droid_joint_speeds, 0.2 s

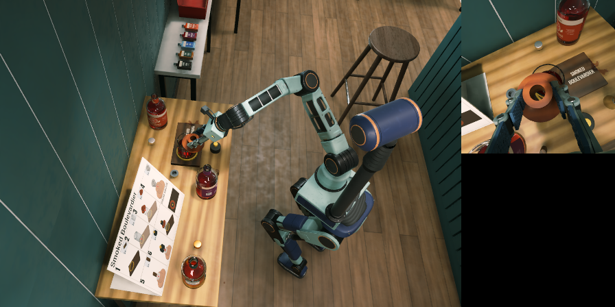R joints 17 55 99 96 95 -75 61, 536 358 1026, 53 24 -81, 42 -91 0, 49. Torso joints 225. Base. Camera -99 1011 2330, 31 -45 -84, -75 -65 7

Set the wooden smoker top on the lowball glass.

[-0.01, 0.00, -0.01, -0.01, 0.00, 0.00, 0.00, 0.72, 0.000, 0.000, 0.000, 0.00]
